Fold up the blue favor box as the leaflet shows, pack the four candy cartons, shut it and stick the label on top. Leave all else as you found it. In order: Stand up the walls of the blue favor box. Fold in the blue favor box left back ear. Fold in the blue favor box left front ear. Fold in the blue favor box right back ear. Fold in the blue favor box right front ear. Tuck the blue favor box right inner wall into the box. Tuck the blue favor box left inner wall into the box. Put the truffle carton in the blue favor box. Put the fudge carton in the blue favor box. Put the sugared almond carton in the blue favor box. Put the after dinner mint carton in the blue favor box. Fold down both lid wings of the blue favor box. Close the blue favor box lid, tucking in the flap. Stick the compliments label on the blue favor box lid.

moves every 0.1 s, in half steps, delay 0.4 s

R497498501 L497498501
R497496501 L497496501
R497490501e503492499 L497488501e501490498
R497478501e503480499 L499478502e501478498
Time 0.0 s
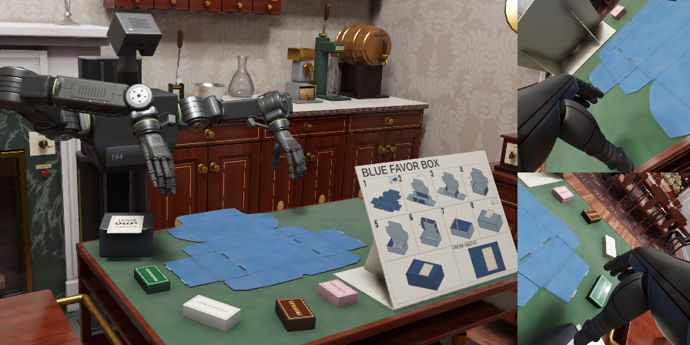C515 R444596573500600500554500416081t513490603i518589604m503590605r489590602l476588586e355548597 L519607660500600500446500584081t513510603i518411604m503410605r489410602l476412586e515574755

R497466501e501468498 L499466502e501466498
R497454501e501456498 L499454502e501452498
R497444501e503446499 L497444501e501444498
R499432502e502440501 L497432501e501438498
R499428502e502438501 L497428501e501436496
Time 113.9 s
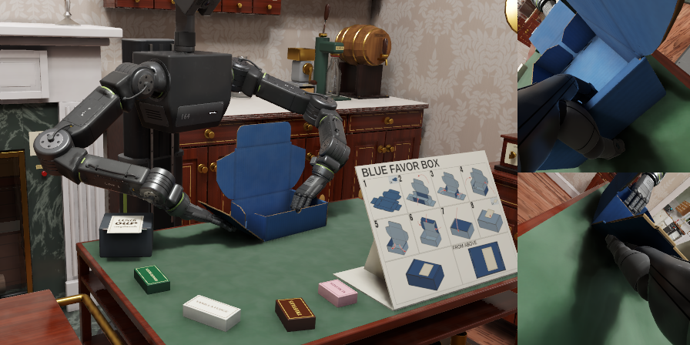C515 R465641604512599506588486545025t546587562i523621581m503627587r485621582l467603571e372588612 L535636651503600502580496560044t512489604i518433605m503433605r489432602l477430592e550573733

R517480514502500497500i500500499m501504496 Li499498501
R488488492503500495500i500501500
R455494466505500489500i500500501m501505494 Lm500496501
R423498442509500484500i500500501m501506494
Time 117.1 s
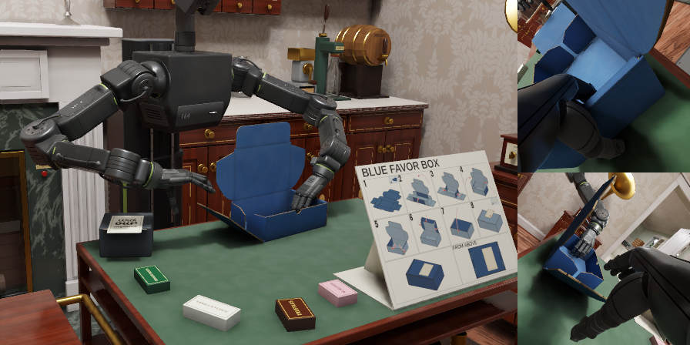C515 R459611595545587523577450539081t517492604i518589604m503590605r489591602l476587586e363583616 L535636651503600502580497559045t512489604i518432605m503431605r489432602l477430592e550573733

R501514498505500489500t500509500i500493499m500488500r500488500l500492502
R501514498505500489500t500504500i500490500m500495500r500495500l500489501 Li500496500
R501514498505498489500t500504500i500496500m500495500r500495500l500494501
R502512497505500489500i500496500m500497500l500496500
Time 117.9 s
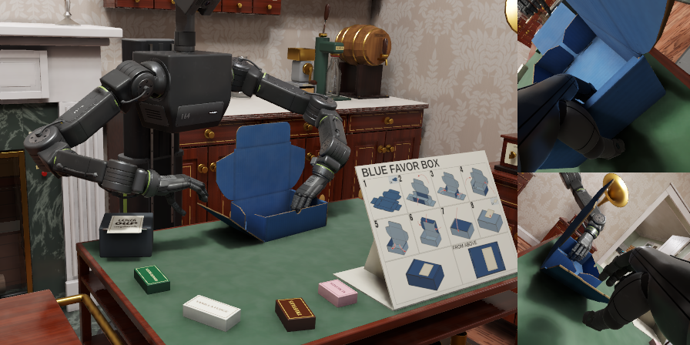C515 R459614595551582526573443538045t513511605i518568606m503569605r489569602l477569592e365588618 L535636651503600502580497559045t512489604i518432605m504431605r489432602l477430592e550573733

R512548508t500499500
R515552513
R524544522m500501500 Li500496500
R536528530e515516503
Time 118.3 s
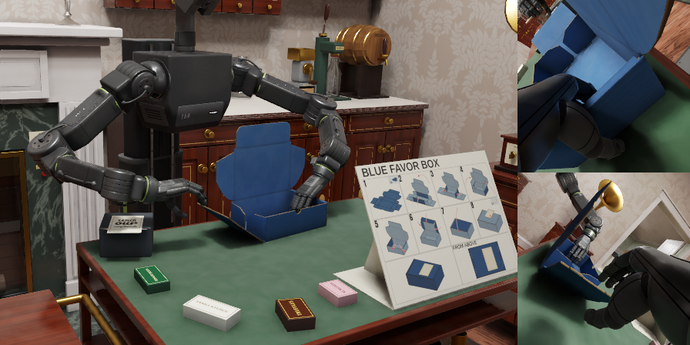C515 R459616594555579528570439536039t513514604i518565605m503566605r489567602l477568592e366591620 L535636651503600502580497559045t512489604i518432605m503431605r489432602l477430592e550573733

R544506535499494502500 Lm500500501
R549486539499490502500
R555472540498484503500 Li500495500
R558464543498480503500
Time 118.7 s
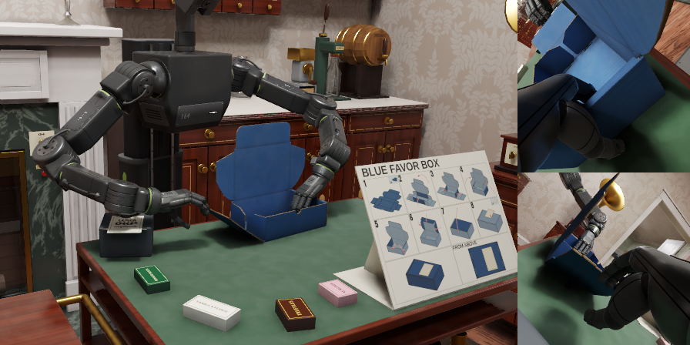C515 R461624596555579529570438536040t513513604i518565605m503565605r489567602l477567592e369595621 L535636651503600502580497559045t512489604i517432606m503431605r489432602l477430592e550573733

R561460545497478505500
R561458545495478504500
R563462546495480504500
R562466548498484503500
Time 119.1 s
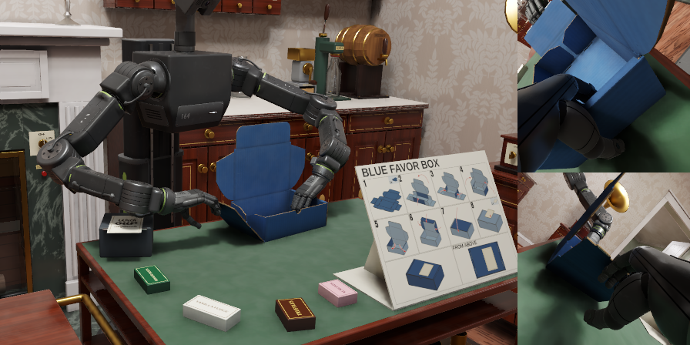C515 R468624601553579531569439540040t513513604i518565605m503566605r489567602l477567592e372596620 L535636651503600502580497559045t512489604i518433605m503432605r489432602l477430592e550573733

R564478552
R564490552499494502500
R563508553496498502500
R560524551494498505500 Li500494500
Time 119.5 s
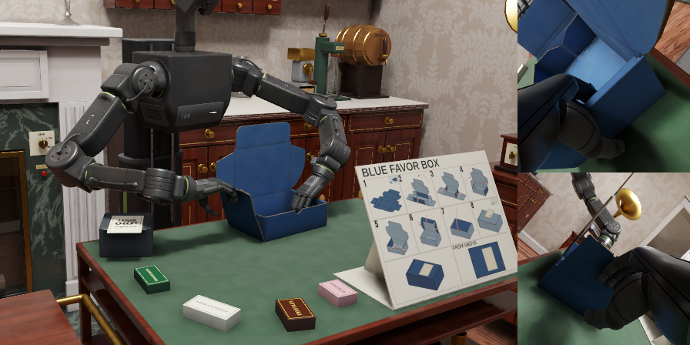C515 R478618608547581535565442549040t513513604i518565605m503565605r489567602l477567592e379596614 L535636651503600502580497559045t512489604i518432605m503432605r489432602l477430592e550573733

R551536543484500520500
R539546535472500534500i500502500
R526546523464500541500
R517544514463500543500i500503500
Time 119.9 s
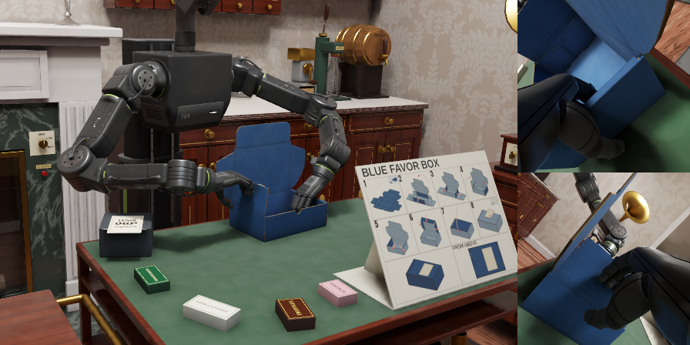C515 R488615616544582536564443552039t513513604i518565605m503565605r489567602l477567592e388599613 L535636651503600501580497559045t512489604i518432605m503432605r489432602l477430592e550573733

R510540507464502541500i500501500
R508540506465502539500m500501501
R508540506465500539500i500499500e551486479 Li500495501
R507538507467500538500e555484480
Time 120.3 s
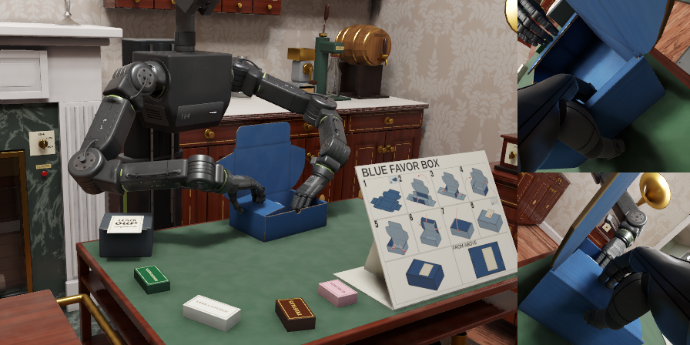C515 R494622621531591526570459558039t513513604i518565605m503565605r489567602l477567592e395599610 L535636651503600501580497559045t512489604i518432605m503431605r489432602l477430592e550573733

R507528505475500529500m500498500e543484484
L501516503m500501501
hold
Ri500499500 Li500496500
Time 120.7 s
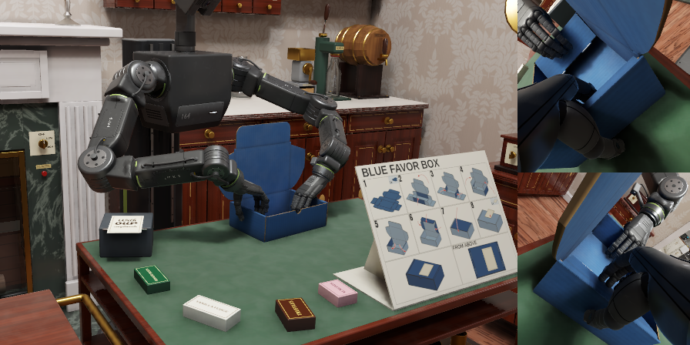C515 R495629622510599509576487563041t513513604i518566605m503567605r489567602l477567592e401597607 L535636651503600501580497560045t512489604i518431605m503431605r489432602l477430592e550573733

Lm500502501
Ri500499500m500499500
Rt500502500r500498500l500499500
Rt500505500i500500501r500495500l500496500
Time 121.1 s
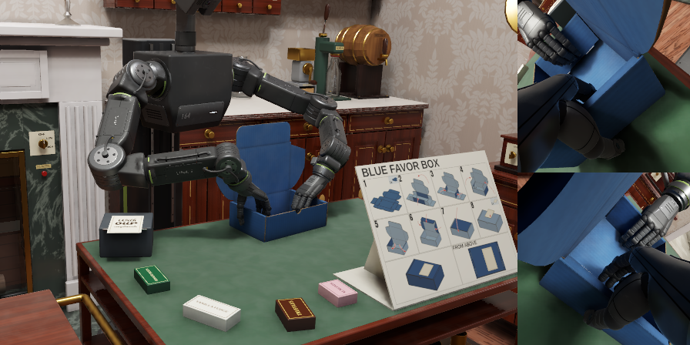C515 R495632622498600498577503564041t513513604i518566605m503566605r489567602l477567592e407594604 L535636651503600501580497559046t512489604i518431606m503431606r489432602l477430592e550573733

Rr500495500
Rt500508499i500495499m500497499r500496500l500496500
R500502500i500494499r500499500
Rt501510498i500493498m500496499r500498500l500497500 Li500496499
R498500499t501511498i500494499e498490492 Lm499502500
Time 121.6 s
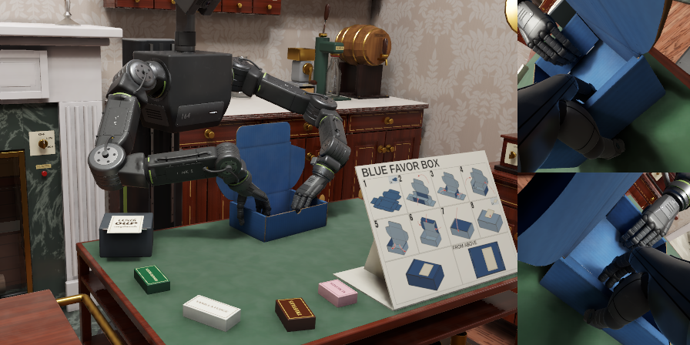C515 R495632622498600498577503564040t513514605i518566606m503566605r489564602l477565592e407594604 L535636651503600501580497559045t512489604i518432606m504431606r489432602l477430592e550573733

R497500498501500498500t501512498i500494499m500496500r500498499
R497498498503500495500t501513498i500494500r500498499l500499500 Li500497500
R495498497506500492500t501514497i500493499m500496499l500499500
R495498497508500491500t501515497i499492499m500496499l500498500 Li500497501m500501502
